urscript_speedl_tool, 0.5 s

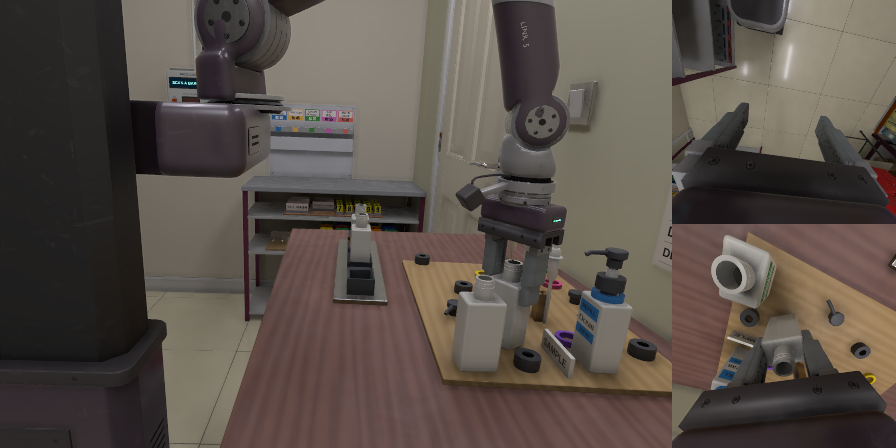R 249 221 533, 0 100 0, -53 0 85, 48. L -567 37 990, 0 100 0, -100 0 -1, 94. Base. Camera 310, 1 25 97, 100 -4 0

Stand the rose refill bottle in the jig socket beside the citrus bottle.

speedl(in_tool([-0.031, 0.093, -0.107, 0.00, 0.00, -0.62]), a=5) # right
rq_move(141) # right
speedl(in_tool([0.001, 0.000, 0.000, 0.00, 0.00, 0.00]), a=5) # left
rq_move(0) # left
set_base([0.000, 0.000, 0.000])
